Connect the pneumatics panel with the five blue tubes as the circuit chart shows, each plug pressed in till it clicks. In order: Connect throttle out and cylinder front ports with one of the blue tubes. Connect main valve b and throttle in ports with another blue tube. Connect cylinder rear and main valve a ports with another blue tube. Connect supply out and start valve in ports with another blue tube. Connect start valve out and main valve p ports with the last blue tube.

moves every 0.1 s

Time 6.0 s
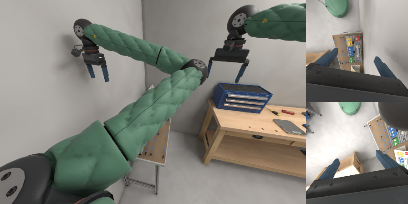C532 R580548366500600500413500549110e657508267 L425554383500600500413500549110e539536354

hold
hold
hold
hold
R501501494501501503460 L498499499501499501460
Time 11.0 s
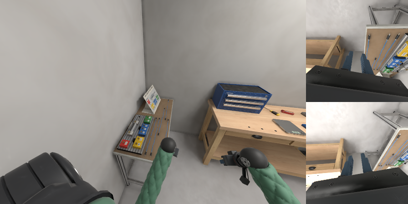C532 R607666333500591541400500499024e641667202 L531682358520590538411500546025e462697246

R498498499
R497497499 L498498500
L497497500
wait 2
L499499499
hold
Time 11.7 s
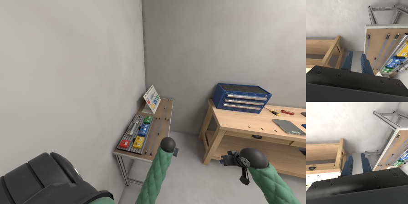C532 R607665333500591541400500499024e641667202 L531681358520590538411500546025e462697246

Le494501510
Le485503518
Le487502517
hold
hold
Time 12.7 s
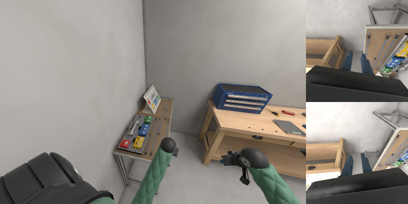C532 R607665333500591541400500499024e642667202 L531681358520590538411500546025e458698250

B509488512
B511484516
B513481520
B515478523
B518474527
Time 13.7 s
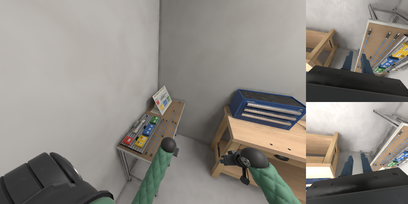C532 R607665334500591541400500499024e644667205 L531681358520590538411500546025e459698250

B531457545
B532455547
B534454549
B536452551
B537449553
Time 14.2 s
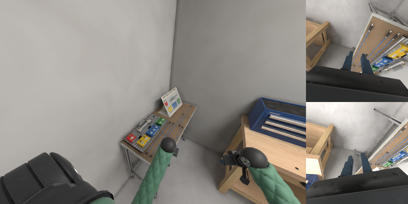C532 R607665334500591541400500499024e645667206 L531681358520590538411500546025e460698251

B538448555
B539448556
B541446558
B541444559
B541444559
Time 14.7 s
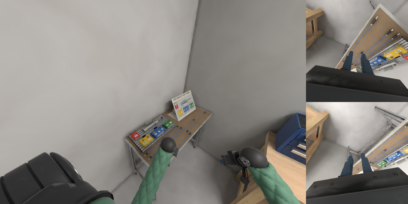C532 R607665334500591541400500499024e641667202 L531681358520590538411500546025e457698251

B542445559
B542444560
B541445559
B542444560
B541446558
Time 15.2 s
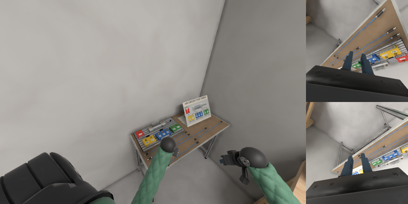C532 R606665334500591541400500499024e645667206 L530681358520590538411500546025e459698250

B541445558
B541445558
B540447556
B539448555
B537450554
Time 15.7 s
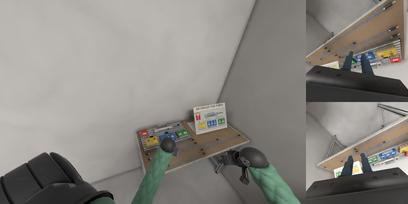C532 R606665334500591541400500499024e645667206 L531681358520590538411500546025e460698250

B535452551
B534454549
B533456547
B531458544
B529460542
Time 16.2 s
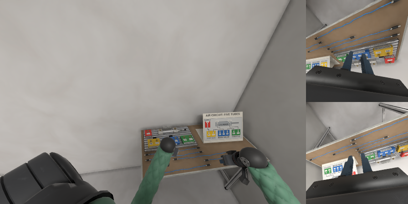C532 R606665333500591541400500499024e641667202 L530681358520590538411500546025e456698250

B527462540
B525465536
B523468534
B520472530
B519474527
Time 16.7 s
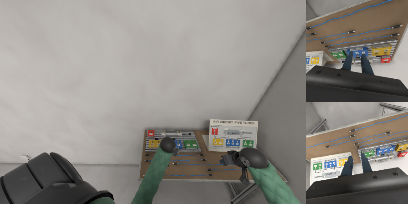C532 R606665333500591541400500499024e640667202 L530681358519590538411500546025e456698250

B516477524
B513481520
B511485516
B508488512
B506491509
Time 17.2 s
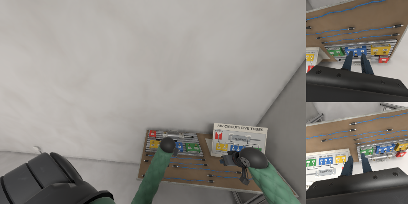C532 R606665333500591541400500499024e640667202 L530681358520590538411500546025e456698250

B504495506
hold
hold
hold
hold
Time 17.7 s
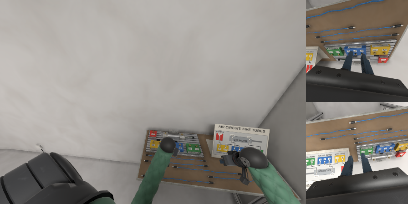C532 R606665333500591541400500499024e641667202 L531681358520590538411500546025e457698250

hold
hold
hold
hold
hold
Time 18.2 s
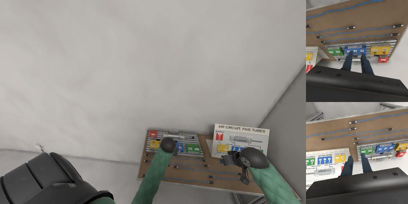C532 R607665333500591541400500499024e641667202 L531681358520590538411500546025e457698250

R505501499499498499500
R514505499498495498500
R526510499496490496500
R537514498494486494500
R548518497492483492500
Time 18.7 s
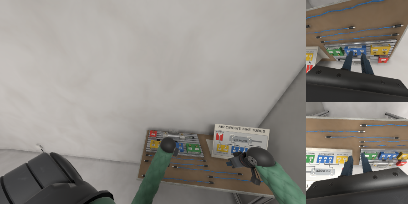C532 R621671333500594534402507482024e648660199 L531681358520590538411500546025e457698250

R555521497491481491500
R558522497490480491500
R558521497490480492500
R558520498490479491500
R557520498491480491500
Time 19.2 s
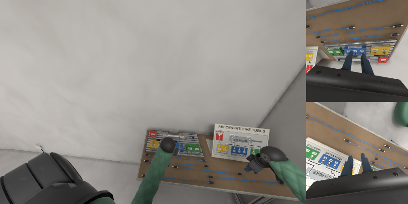C532 R649683332505598519416514448024e661645198 L530681358519590538411500546025e456698250

R559520497491480491500
R559521497491480491500
R558521497491480491500
R559522498491479490500
R557522499491480490500
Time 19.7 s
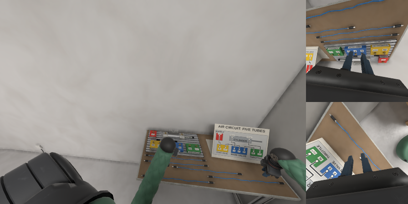C532 R682696332517598506445514418024e668636202 L530681358519590538411500546025e456698250

R557522498491480491500
R557523498491479491500
R556523498491480490500
R550522499492482491500
R541519499493485493500
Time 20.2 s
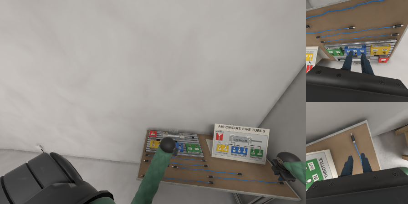C532 R716710331532595497483503401024e670631211 L530681358519590538411500546025e456698250

R529513499495489494500
R517508500497492496500
R507502501
hold
hold
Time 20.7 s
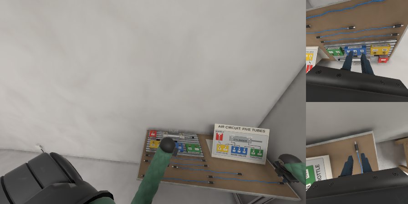C532 R723714331537593497493500400024e670631214 L530681358520590538411500546025e456698250

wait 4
R498498500
hold
hold
R499498500
hold
L502499499500501500500
L508498499500502499500
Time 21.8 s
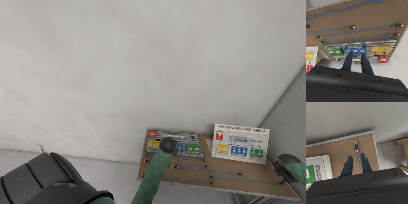C532 R723714331537593497493500400024e670631214 L531681358520590538412500547025e456698250

L514498498499503498500e508500511
L520498497499505498500e509500514
L527497496499506498500e511500516
L533496494499508497500e514499518
L538496492498509497500e515499520
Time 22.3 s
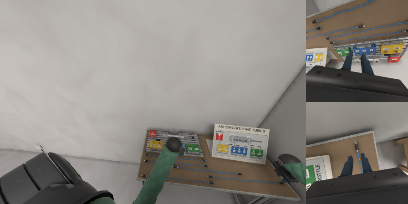C532 R723714331537593497493500400024e670631214 L544680356527590534417504555025e460698256

L543495490498510497500e517498523
L547493487498512496500e518498525
L549493484498513496500e519497526
L552493481498514497500e520496529
L554493478498514497500e522494531
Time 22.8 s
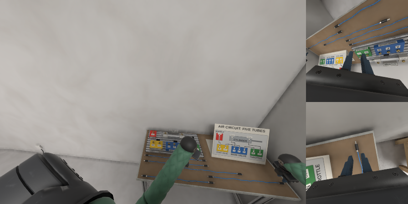C532 R723714331537593497493500400024e670631214 L567678350537590525429509570025e467697268

L556493475498515497500e523493532
L556493471497517498500e525491534
L553494468497517499500e525489535
L550496466498517500500e525488535
L548498463498518501500e526486535
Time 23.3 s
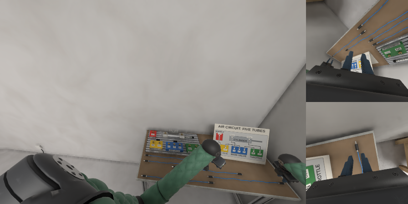C532 R722714331537593497493500400024e669631214 L601676333543590508456514589025e478692285

L545500462498518502500e527484537
L540502462498517503500e527482537
L534506463498516505500e527480536
L530509464499516506500e527478536
L524512468499515507500e526477535
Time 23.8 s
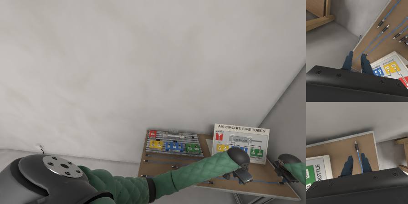C532 R722714331537593497493500400024e669631214 L623679313535593493484514598025e490683304

L519515471499515508500e526475535
L515518475500514509500e525473535
L509520482500512509500e524472533
L505521488500510510500e523471531
L501522494501508511500e523470529
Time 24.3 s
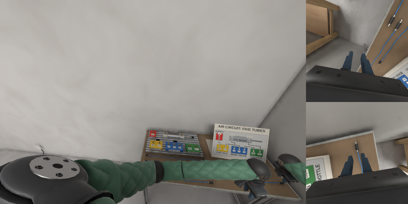C532 R722714331537593497493500400024e669631213 L630689302518598487504513599025e500670322

L498523499502507511500e522469528
L495523505502506512500e521469527
L493521511502505511500e520470524
L491520516503504511500e519469523
L490518520503502511500e519469521
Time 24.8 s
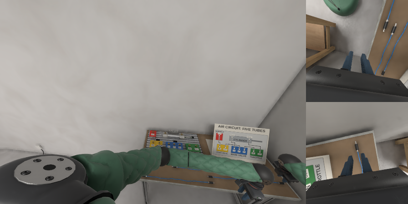C532 R722714331537593497493500400024e669630213 L628704305493599491514510599025e508654337

L489515523503501510500e518471517
L489513526504500509500e516472516
L489510527504500509500e516473513
L489508528503499508500e515475511
L490506527503498507500e514477509
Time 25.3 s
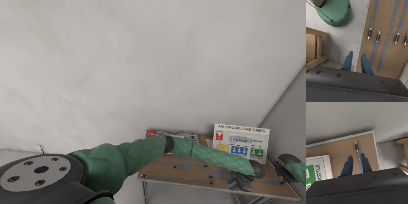C532 R722714330537593497493500400024e669630213 L623711318476597497513506599025e513639347

L489505527503498506500e513478508
L490502525503498505500e513481506
L492500524503498505500e512483503
L493500521503498504500e512487501
L494499516502499503500e511489500
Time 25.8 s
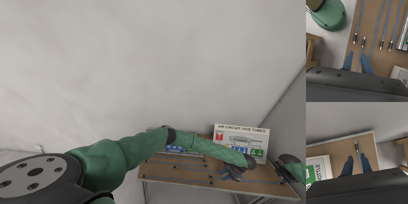C532 R722714330537593497493500400024e669630212 L618714333465594501508502600025e516629353

L494499513501499502500e510492499
L496498510501499502500e509494497
L497498505e509497495
L498498501501500500500
hold
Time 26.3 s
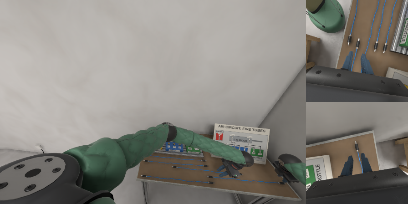C532 R722714330537593497493500400024e669630212 L617714337462593502506500600025e516626355

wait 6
R499497499
hold
hold
hold
R504506499500500494500 L492507500500500506500
R510515498499500488500 L485516501501500512500
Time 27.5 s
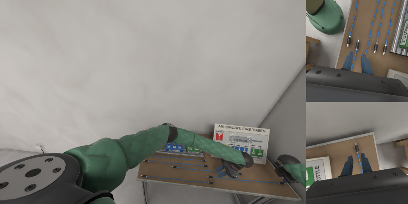C532 R723715330540592497493500400024e669631212 L616715338460591503506500600025e517627354

R514522498499500485500 L482522501501500514500
R515521499499500486500 L481522501501500513500
R514520498499500486500 L482521500501500513500
R511516498499501486500 L484517501502500512500
R505513498499500491500 L489513499501501508500
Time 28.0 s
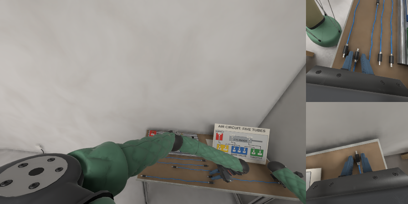C532 R731728329563577495492500400024e664636218 L606728338437577504506500600025e524632344

R501507499500500497500 L495508500
R499503499 L499504499
R498501500 L499501499
hold
hold
hold
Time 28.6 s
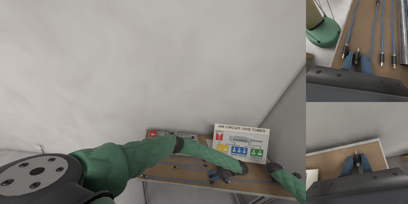C532 R732730329564577495492500400025e663638219 L606730338436577504507500600025e526634342

R499499500500500500475 L499499500500500500475
hold
hold
hold
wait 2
R498495499 L498495499
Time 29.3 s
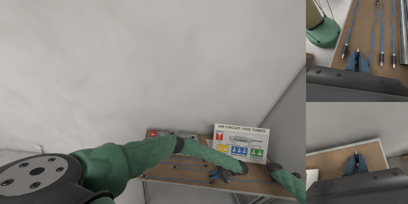C532 R732730330564577495492500400012e663638220 L606730339436576504507500600012e526634342

R497489500 L498490500500499499500
R493481503502503501500 L494482505501498498500e499491508
R487475506504506503500 L489476510503497497500
R479471510506509506500 L483472518504495494500
R472469514509513508500 L477471524505493492500
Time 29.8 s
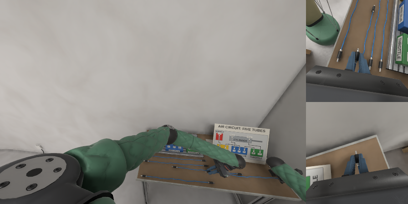C532 R726721332560580494484505401012e664636217 L602721343440580505503496600012e517629352

R466470516511516509500 L473470532507491490500
R463473517511517510500 L472473535508490489500
R461474516512518511500 L472474539508489488500e459484531
R459475516513518512500 L473475539508490488500
R457477515512518511500 L477476539508490489500
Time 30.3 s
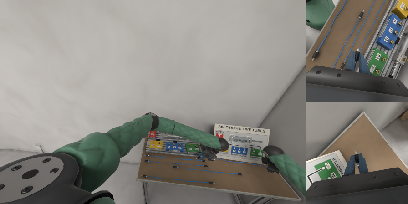C532 R705705341539592498448520417012e664638217 L587705364459591509480481596012e491621371

R454478515512518511500 L478477540508490489500
R451479515512518511500 L480479540508490488500
R448480516513518511500 L482480540509490488500
R447483516512518511500 L485483538508490488500e473490511
R445483517512518512500 L487483539509490488500
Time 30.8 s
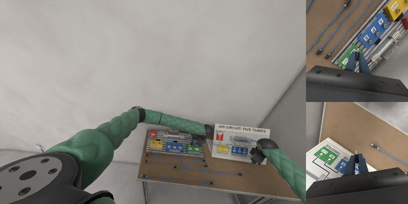C532 R678695350520597510419522445012e657647217 L578695386477596518457474586012e469614380

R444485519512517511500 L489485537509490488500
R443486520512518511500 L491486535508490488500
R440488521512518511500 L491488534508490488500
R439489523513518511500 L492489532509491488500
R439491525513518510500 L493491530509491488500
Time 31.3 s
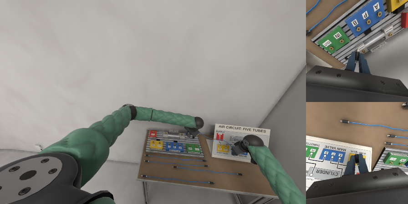C532 R646689361506596528403512480012e644661221 L574689404494595531436473572012e454611383

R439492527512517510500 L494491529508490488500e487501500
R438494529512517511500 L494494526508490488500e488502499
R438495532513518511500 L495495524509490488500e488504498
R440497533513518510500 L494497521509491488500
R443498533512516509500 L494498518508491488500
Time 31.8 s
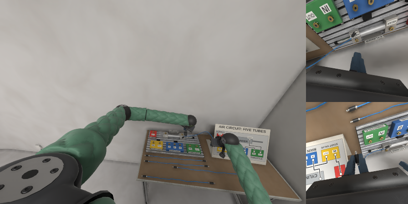C532 R614687378500588548401492514012e619677230 L572687418507589545419479555000e445612382

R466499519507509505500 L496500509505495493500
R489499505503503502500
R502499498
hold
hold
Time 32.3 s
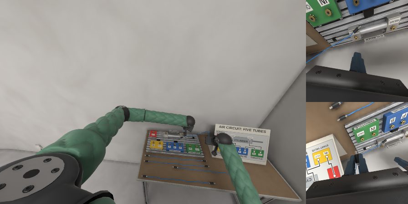C532 R608687381500586552403488519012e612680232 L572688419509587548417480552000e443614382

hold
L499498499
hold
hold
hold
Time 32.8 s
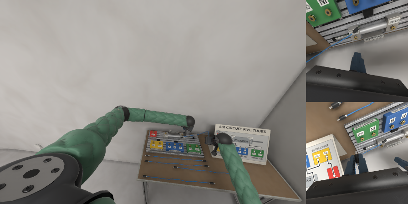C532 R608687381500586552402488519012e612680232 L572688419509587548417481552000e443614381

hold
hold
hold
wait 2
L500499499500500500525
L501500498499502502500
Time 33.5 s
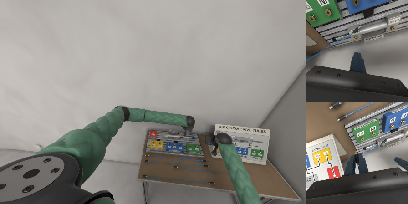C532 R608687381500586552402488519012e612680232 L572688420509587548417481552000e443614382

L502501498497504504500
L504503498493507506500
L505505499491511509500
L507507499489514512500
L508508498487516514500
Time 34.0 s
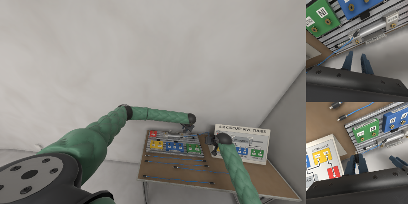C532 R608687381500586552402488519012e612680232 L574691420503594535430478567025e449612383

L507508498486516514500
L506507498486516514500
L506508498487516514500
L506508498487515514500e545498494
L505507498486516514500e548498492
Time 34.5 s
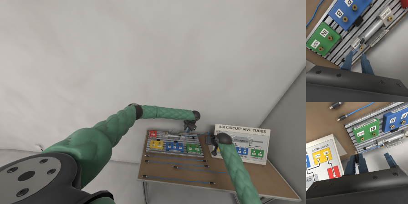C532 R608687381500586552402488519012e612680232 L577697419484598510460484590025e467609382

L504507499487516513500
L503507498488514512500
L502506498490512511500
L501503499493509508500
L501501499496505505500
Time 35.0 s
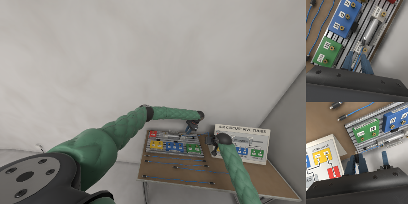C532 R608688381500586552403488519012e611680232 L579701419465594496485499599025e484610378

hold
L499499499500501500500
hold
hold
hold
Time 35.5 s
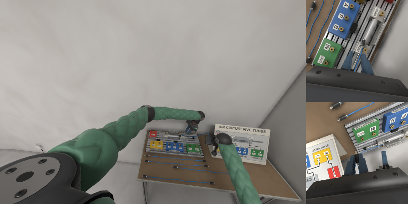C532 R608688381500586552402488519012e611680232 L579701419463593495487500599025e486610378

hold
hold
L500499498
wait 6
L499498499
hold
R500499498 L499497499
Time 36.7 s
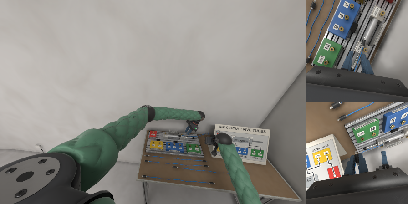C532 R608688381500586552402488519012e611680232 L579701419463593495487500599025e486610377

hold
hold
hold
L493501501500501506500
L487503503499503512500
L484507503499503514500
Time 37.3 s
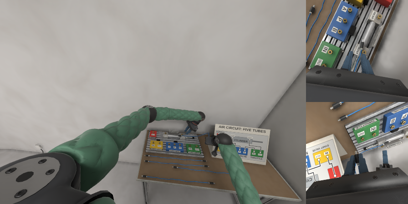C532 R608688381500586552402488519012e612680231 L577702420455589495489500599025e490610376

L482511504499503514500
L481517504499503513500
L481519504500503513500
L482520503500503514500
L485517502499503513500
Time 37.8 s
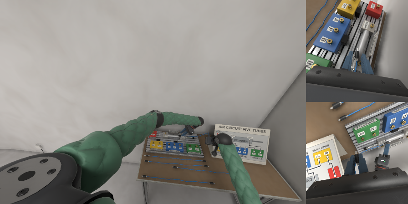C532 R608688380500586552402488519012e611680231 L567712423434575496494500600025e502616369

L491512500500503508500
L495508498
L497503498
L497501499
hold
